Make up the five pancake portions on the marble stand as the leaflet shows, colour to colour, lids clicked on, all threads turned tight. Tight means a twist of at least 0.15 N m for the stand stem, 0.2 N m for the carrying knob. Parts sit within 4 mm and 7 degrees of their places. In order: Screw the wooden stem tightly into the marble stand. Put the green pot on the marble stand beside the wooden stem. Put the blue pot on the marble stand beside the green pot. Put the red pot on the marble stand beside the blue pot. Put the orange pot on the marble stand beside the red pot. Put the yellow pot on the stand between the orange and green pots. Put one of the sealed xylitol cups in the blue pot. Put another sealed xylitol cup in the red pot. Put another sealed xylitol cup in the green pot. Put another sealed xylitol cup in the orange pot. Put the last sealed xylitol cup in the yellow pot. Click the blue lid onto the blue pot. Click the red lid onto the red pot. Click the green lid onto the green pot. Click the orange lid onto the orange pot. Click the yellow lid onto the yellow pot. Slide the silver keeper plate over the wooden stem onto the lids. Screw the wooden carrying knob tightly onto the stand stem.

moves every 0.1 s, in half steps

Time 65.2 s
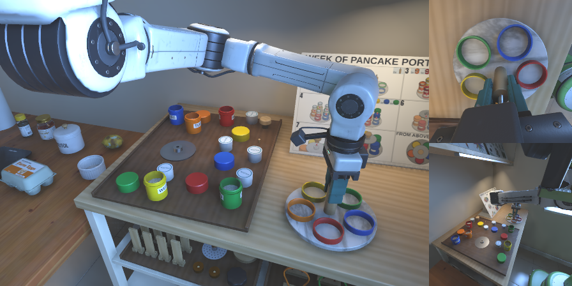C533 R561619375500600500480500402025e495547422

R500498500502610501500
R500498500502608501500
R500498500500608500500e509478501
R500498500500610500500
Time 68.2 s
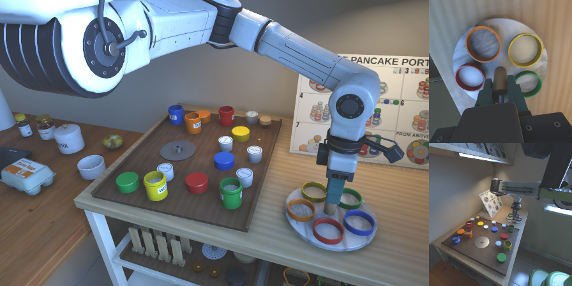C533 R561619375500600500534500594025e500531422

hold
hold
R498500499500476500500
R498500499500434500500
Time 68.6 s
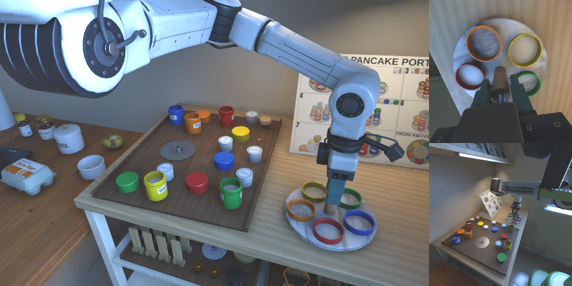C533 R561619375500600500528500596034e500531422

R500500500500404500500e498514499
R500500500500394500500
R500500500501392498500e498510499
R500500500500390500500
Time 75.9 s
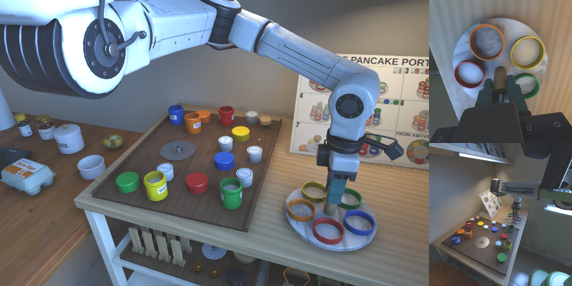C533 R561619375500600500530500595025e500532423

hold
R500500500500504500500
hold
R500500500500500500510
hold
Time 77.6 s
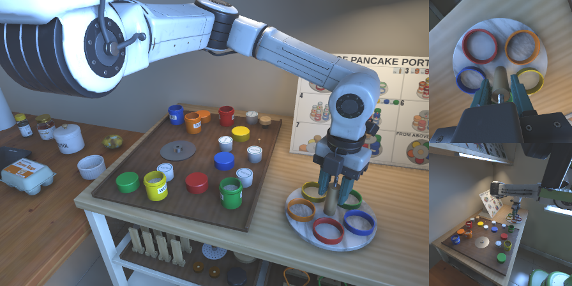C533 R561619375500600500429500570035e499535423

R500500500500386500500
R500498500500388500500e496514500
R501500498500388500500
R498500499500388500500e496514500
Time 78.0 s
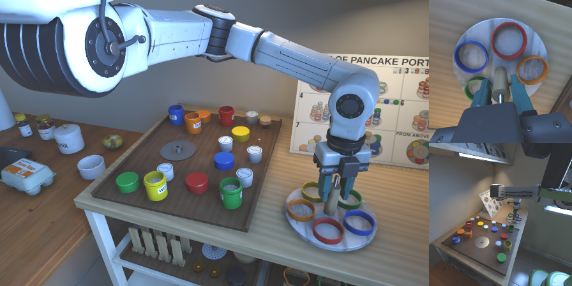C533 R561619375500600500401500484035e497538423

R500500500500388500500
R500498500502388501500
R498500499500388500500e495522497
R500500500500388500500
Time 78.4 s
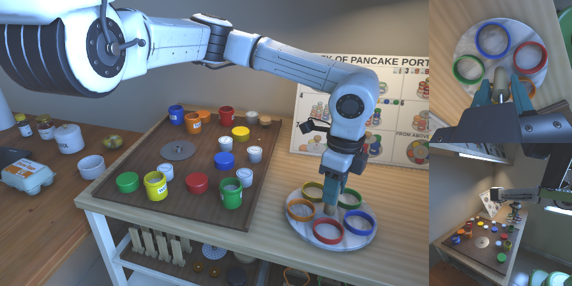C533 R561619375500600500444500417035e496542423

R500500500500388500500e495520497
R501500498500388500500
R498500499500388500500
R498500499500386500500e493524496
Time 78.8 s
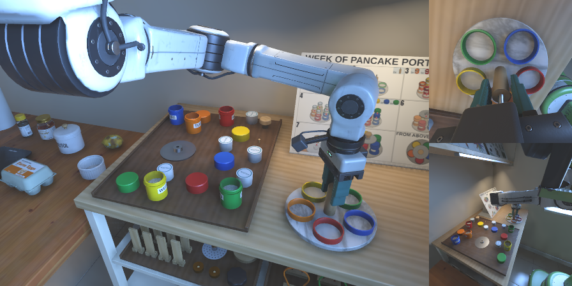C533 R561619375500600500523500403035e494548422

R500498500500386500500
R500498500500388500500
R500500500500396500500e495526492
R500500500500434500500
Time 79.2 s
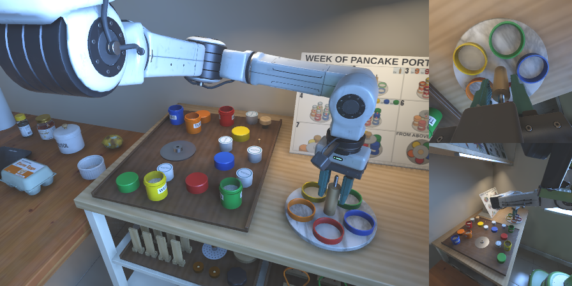C533 R561619375500600500581500441035e493553421

R500500500500474500500
hold
hold
R500500500500502500465
hold
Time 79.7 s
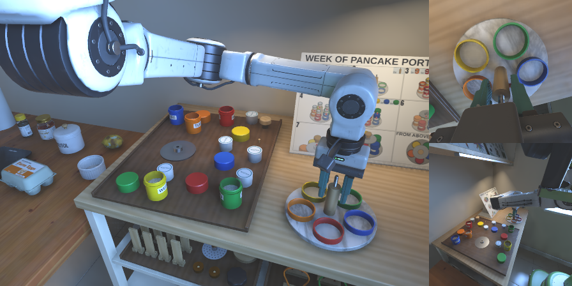C533 R561619375500600500587500450035e492554421

hold
hold
hold
hold
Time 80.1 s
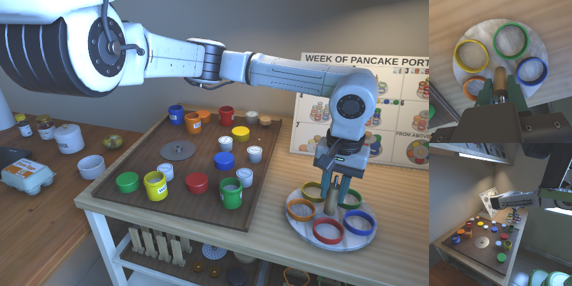C533 R561619375500600500587500450025e492554421

R498498499500506500500
R498500499500538500500
R498500499500572500500e507480504
R500502500500590500500
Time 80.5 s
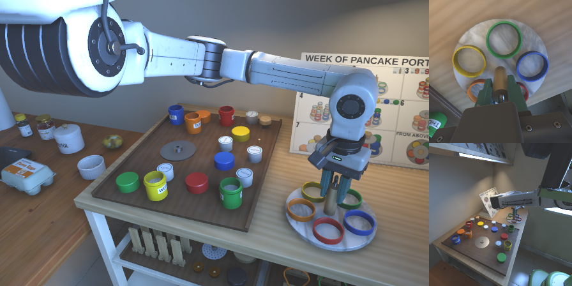C533 R561619375500600500570500429025e493552421

R498502499500594500500e509474505
R498504499500594500500
R498504499500594500500
R498504499500594500500e508478502
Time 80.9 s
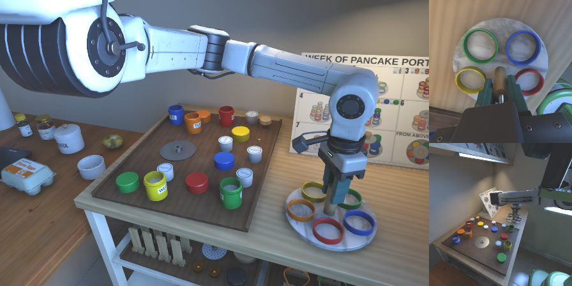C533 R561619375500600500510500400025e494548422

R500504500500594500500
R500504500500594500500
R500504500500592500500e505482503
R500504500500588500500
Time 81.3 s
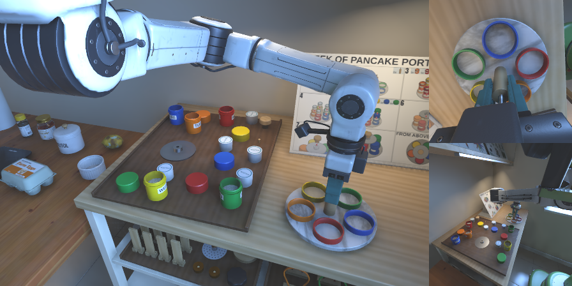C533 R561619375500600500445500416025e496543422

R500504500500586500500
R500504500500586500500e503484502
R500504500500586500500
R500504500500586500500
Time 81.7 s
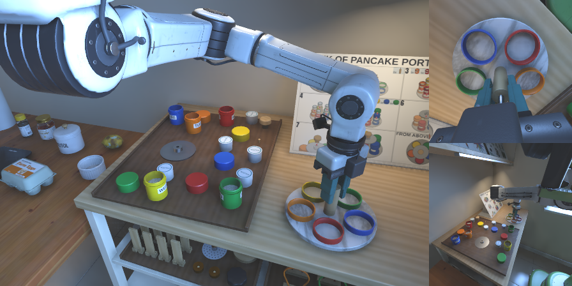C533 R561620375500600500410500455026e497540423

R500502500500580500500e504488500
R500502500500552500500
hold
hold
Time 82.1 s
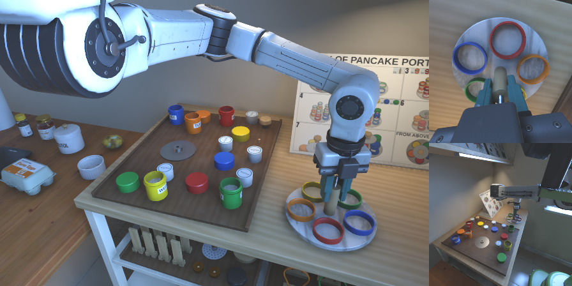C533 R561620375500600500400500499025e498538423

hold
R500502500500502500540
R500502500500502500540
R500502500500502500540
R500502500500500500540
R500502500500500500540
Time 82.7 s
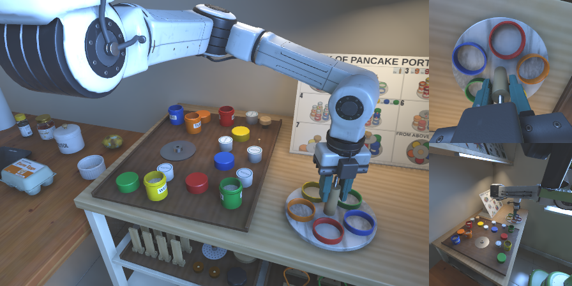C533 R561620375500600500400500500034e498538423

R501500498500500500536
hold
hold
hold
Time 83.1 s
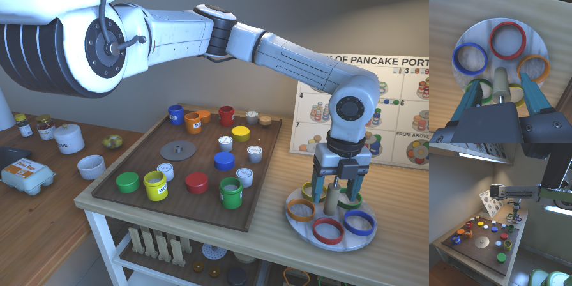C533 R561620375500600500400500500066e498538423

hold
R500494500
R498488499
R498472499
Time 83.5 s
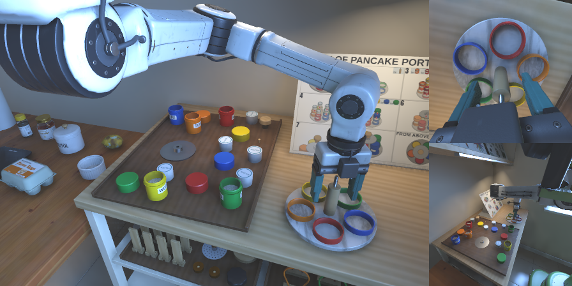C533 R561619375500600500400500500070e498538423

R500448500
R500432500e499458506
R499428502e495450509
R490440501500496500500
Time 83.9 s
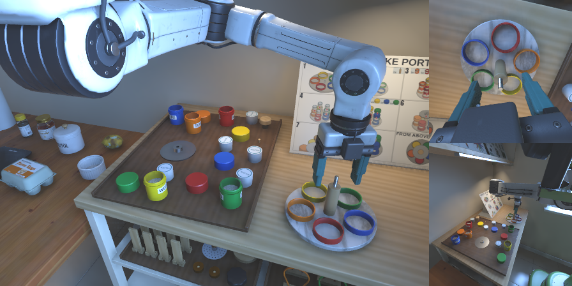C533 R561606375500600500400500500070e497530424

R477462503500490500500
R458482507500482500500
R439494512500474500500
R422498516500466500500e432496524
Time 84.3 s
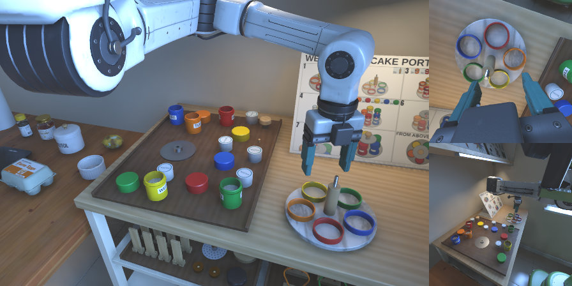C533 R553601377500600500401501487070e489527428

R417500518499464502500e424490525
R415500517499464502500
R415502517500462500500
R415510517500462500500
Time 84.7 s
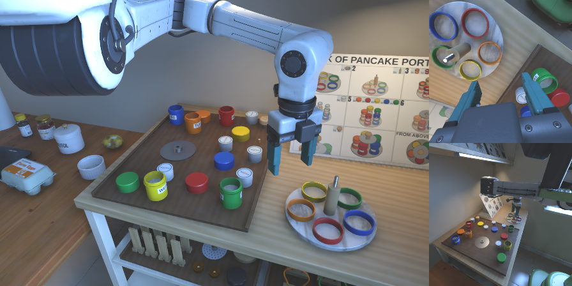C533 R535601380501600500408501461070e472526432

R414522518499464502500
R414534518499464502500e412514503
R415544517500462500500
R421544515500466500500
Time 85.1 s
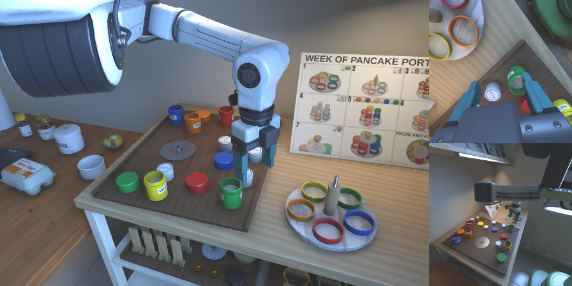C533 R517608384500600500422500437070e453529433

R432536513500470500500
R450524509501478503500
R471512506501488503500
R488504504500494500500
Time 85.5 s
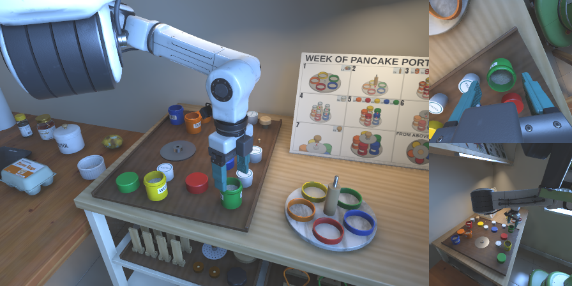C533 R506614387500600500434500425070e440533431

R496500502500498500500
hold
R501498498
hold
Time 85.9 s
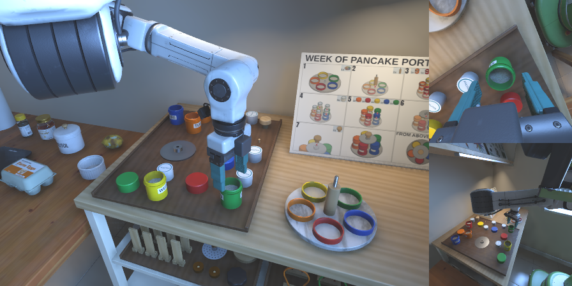C533 R505614387500600500434500425070e439533431

R500504500
R500512500
R500522500
R500530500
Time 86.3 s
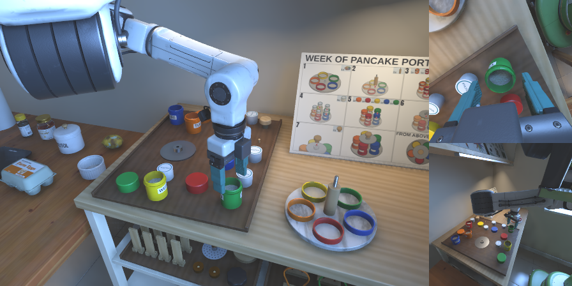C533 R505616387500600500434500425070e440535431

R500532500
R500528500
R500518500
hold
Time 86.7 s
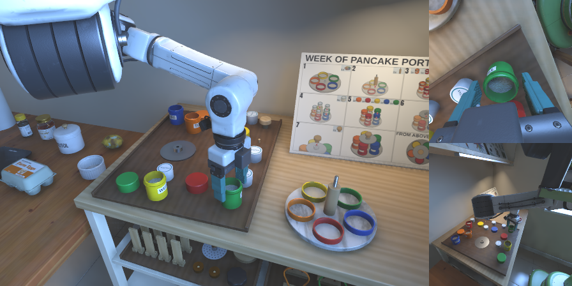C533 R505622387500600500434500425070e440539430

hold
hold
R500500500500500500479
hold
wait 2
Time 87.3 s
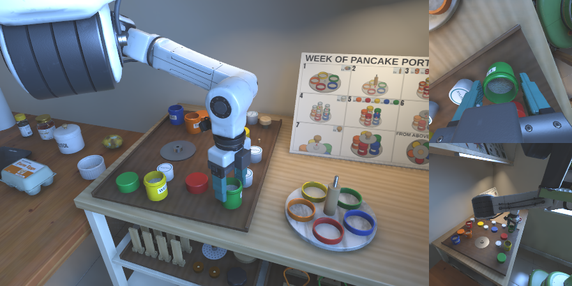C533 R505623387500600500434500425059e440539430

R500498500
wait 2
R500500500500500500493
R500496500500500500504
R501488498e503490502
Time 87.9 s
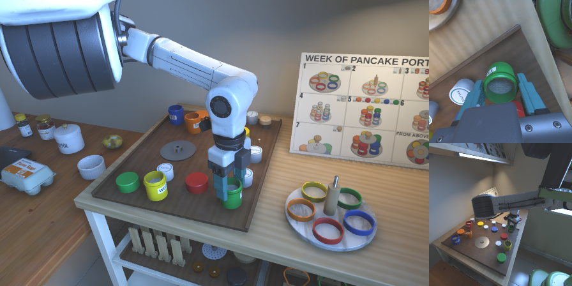C533 R505622387500600500434500425056e440539430

R505470499500498500500e507480504
R514448499500494500500e512468507
R531430500500486500500e525466508
R550422498500476500500e545466511
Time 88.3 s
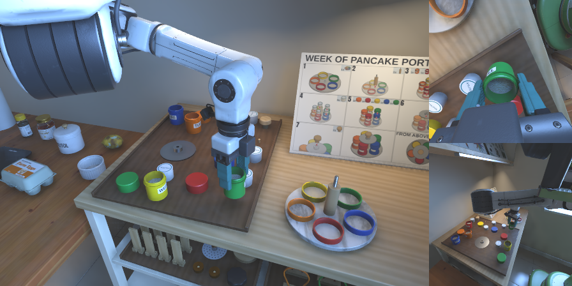C533 R509612387500600500438500421056e443533432

R568422496500468500500
R576424494500466500500
R579432496500464500500
R581446497500462500500
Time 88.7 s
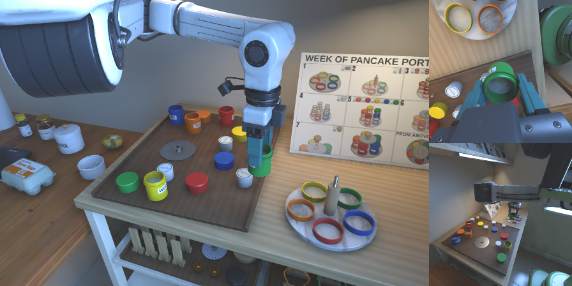C533 R522598386500600500456500410056e457527433

R582464496500462500500e575484499
R580482495501464498500
R580494495501464498500
R581500497500462500500
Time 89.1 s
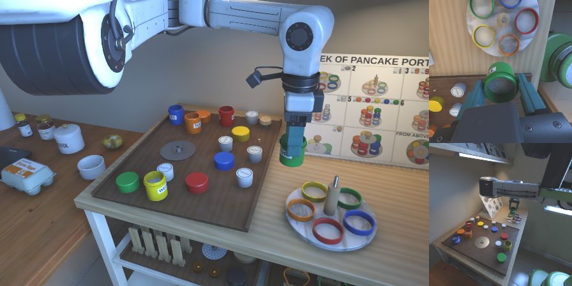C533 R541591385500600500486500401056e474526432

R581500497500462500500
R579500496501464498500e567500482
R579502496501464498500e566498479
R581504497501462498500e563504477
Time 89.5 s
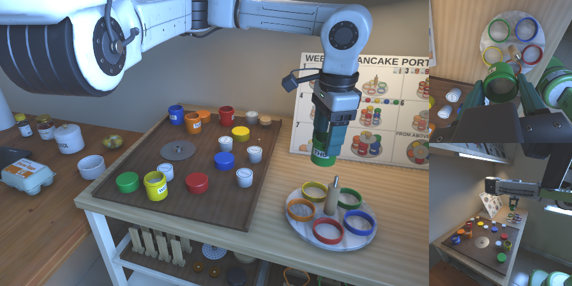C533 R558592385500600500513500401056e489527428

R578516495501464498500e559514475
R569532495501468498500e556524473
R550546498500476500500e541528478
R531550500500486500500e523528486
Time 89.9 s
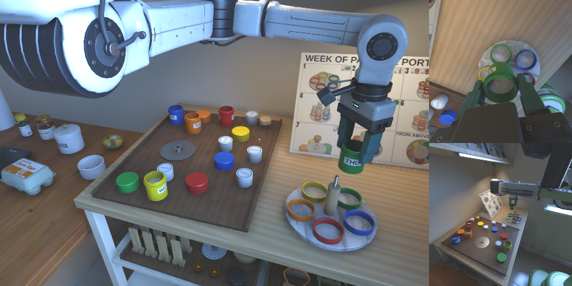C533 R573598384499600500536500407056e500531422

R514540499501494498500e510524492
R505526499e502514497
R500512500e497506501
Re500502500
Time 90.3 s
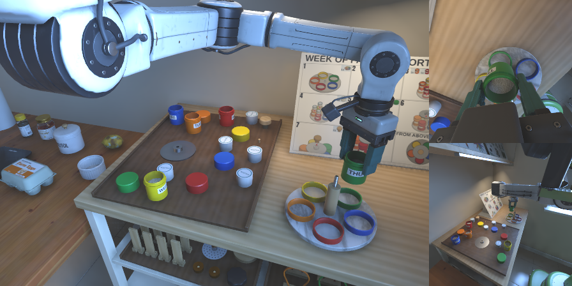C533 R575604384500600501539501408056e502534421

R500500500
hold
hold
R498512499
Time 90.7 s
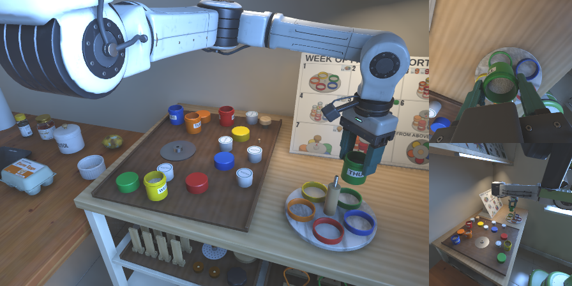C533 R575605384500600501538501408056e502535421

R498526499
R500540500
R500548500
R498546499e500522496
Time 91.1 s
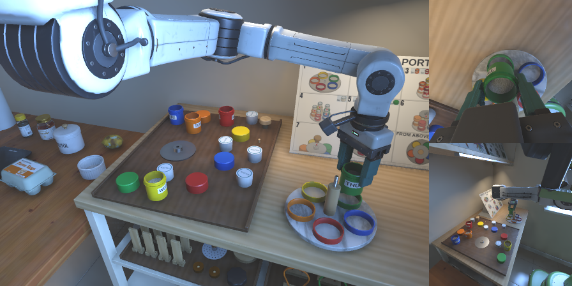C533 R575612384500600501538501408056e502540420

R498538499e500518496
R501526498e503514495
R500522500e502510497
R500520500e502510497
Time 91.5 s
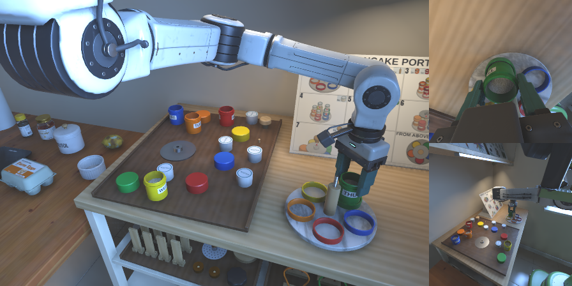C533 R574619384500600501538501408056e502543419

R500518500e499510497
Re498506499
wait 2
R500500500500500500510
R500500500500500500508
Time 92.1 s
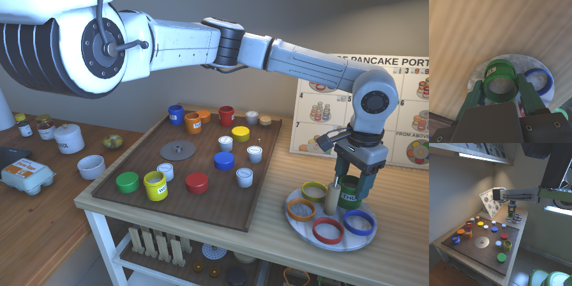C533 R575621384500600501538500408056e502544419

hold
hold
hold
hold
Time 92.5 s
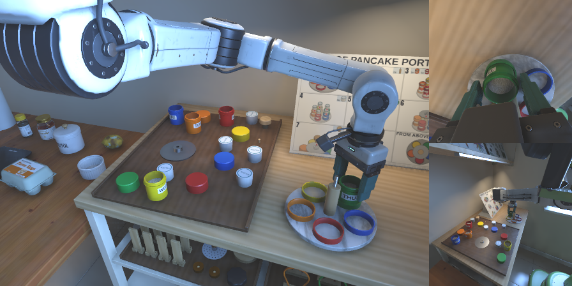C533 R575622384500600501539500408065e502544419

R500494500
R500486500
R500468500
R500448500
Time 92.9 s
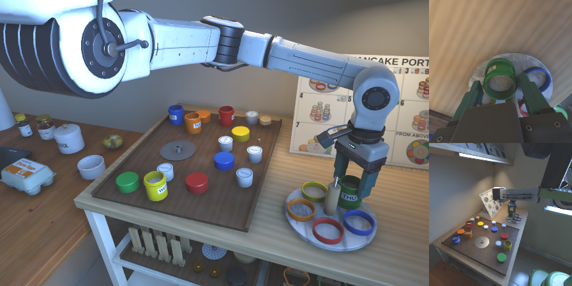C533 R574618384500600501538500408064e502543419

R496440502500498500500e497466510
R491452506e487468513
R479468520500496500500e476480516
R461486537499494502500e452490525
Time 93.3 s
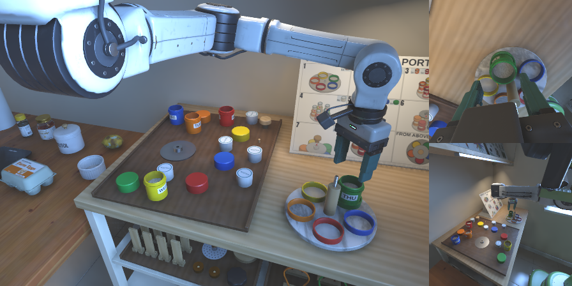C533 R573609385500600501539500408064e499537422

R444496555499490502500e432496531
R429500567500488500500e417496534
R422500575500488500500e406498532
R421500576500488500500e404492528
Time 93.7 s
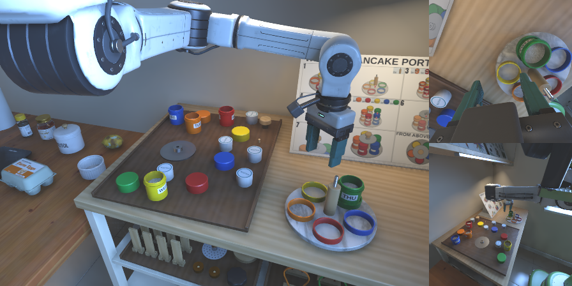C533 R558608399500600500547500412064e482536429

R421500576500486500500
R420500575500486500500
R421498576499486502500
R422500575499486502500e411492505
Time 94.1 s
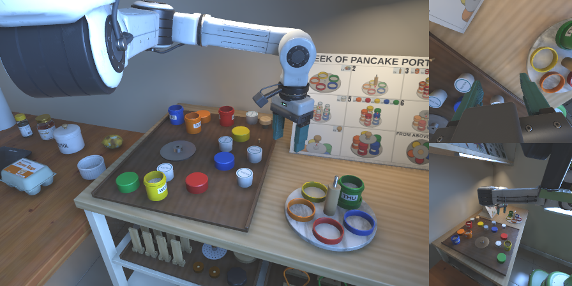C533 R542608416500600500556500417064e462535432

R422500575500488500500e416486501
R421500576500488500500
R421500576500486500500
R421500576502486501500
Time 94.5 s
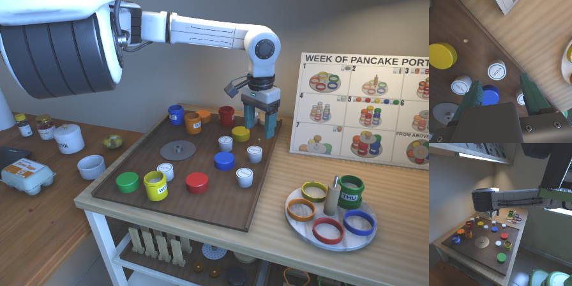C533 R525608432500600500564499423064e444534432

R421498576502486501500e428490487
R421498576500488500500e438490486
R421500576500488500500e444494485
R420500575500486500500e445494483
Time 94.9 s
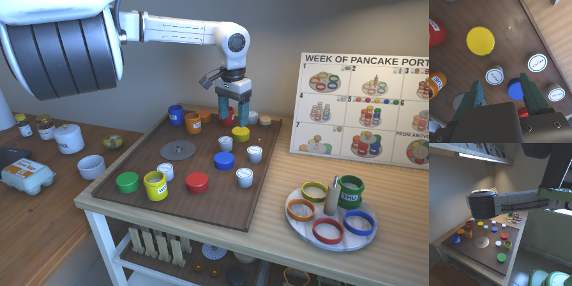C533 R510608446500600500570500428064e430532429

R420500575500486500500
R421498576502486501500
R422498575502488501500
R422498575500488500500e472500488
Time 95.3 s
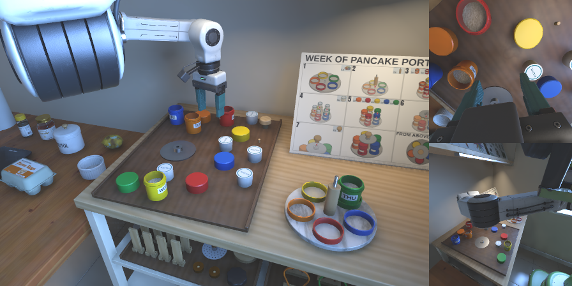C533 R491608464500600500577500436064e420533425

R421500576500486500500e478500489
R421500576502486501500e485500493
R422504575500486500500e491506495
R422510575500486500500e502510501
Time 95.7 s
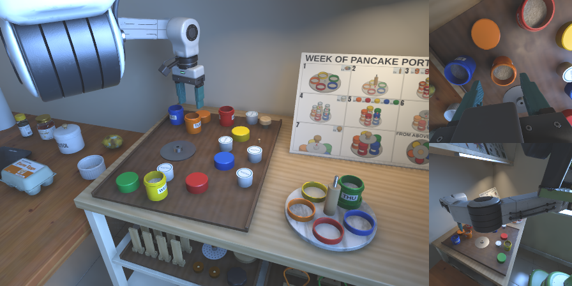C533 R475608480500600500583499445064e417533424

R428520569502488501500e508514502
R441530555502490501500e515520507
R459524541
R477514523502496501500
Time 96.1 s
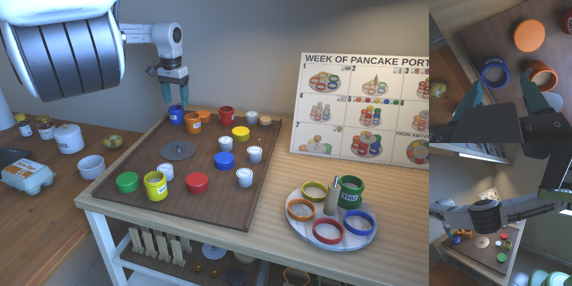C533 R462613493500600499587499451064e419537424

R491504511
hold
hold
hold
hold
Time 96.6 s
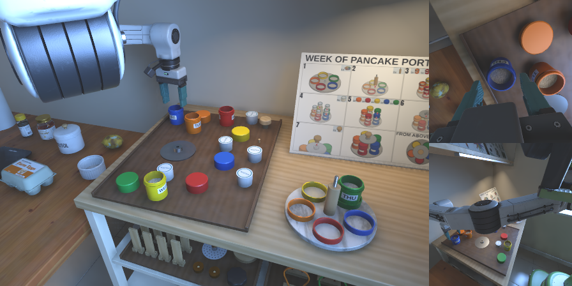C533 R461614494500600500587500452064e420537424

R499506497500500500506
R499516497
R501528498
R501532498
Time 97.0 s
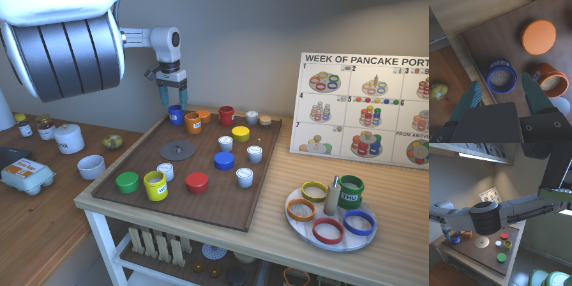C533 R461617494500600500587500452070e420539424

R501530498
R500524500
R500512500
hold
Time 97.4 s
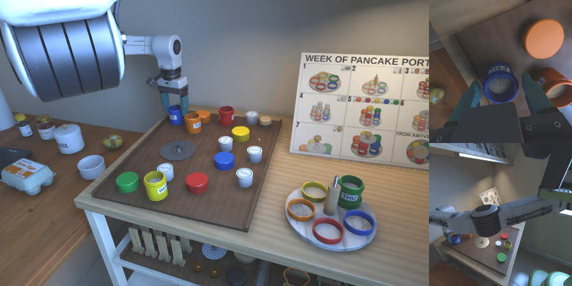C533 R461622494500600500587500452070e422542424

hold
hold
R500500500500500500480
hold
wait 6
